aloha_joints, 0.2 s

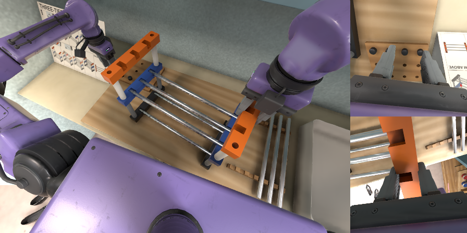R joints 150 40 67 125 106 100 55, 321 -99 329, 0 0 -100, -24 -97 0, 36. L joints 137 81 43 101 -49 -107 38, 459 459 175, 0 0 -100, 23 97 0, 49. Torso joints 739. Base. Head 20 64. Camera 108 22 633, 41 15 -90, 34 -94 0
[2.390, 1.410, 0.755, 1.759, -0.856, -1.876, 0.659, 0.52, 2.612, 0.704, 1.173, 2.181, 1.848, 1.748, 0.964, 0.38, 0.739, 0.000, 0.000, 0.000, 0.349, 1.115]

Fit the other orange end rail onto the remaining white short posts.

[2.392, 1.412, 0.756, 1.761, -0.855, -1.878, 0.660, 0.52, 2.600, 0.706, 1.168, 2.198, 1.844, 1.726, 0.984, 0.27, 0.738, 0.000, 0.000, 0.000, 0.349, 1.115]
